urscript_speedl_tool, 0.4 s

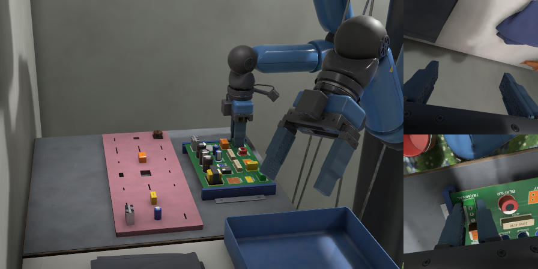R 117 660 1445, 0 100 0, 20 0 -98, 21. L 144 385 729, -43 73 -53, 60 -20 -77, 94. Base. Camera 700, 1 41 91, 100 -3 0

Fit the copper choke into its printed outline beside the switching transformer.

speedl(in_tool([-0.003, -0.002, -0.070, 0.00, 0.00, 0.00]), a=5) # right
rq_move(198) # right
speedl(in_tool([0.000, 0.000, 0.000, 0.00, 0.00, 0.00]), a=5) # left
rq_move(0) # left
set_base([0.000, 0.000, 0.000])
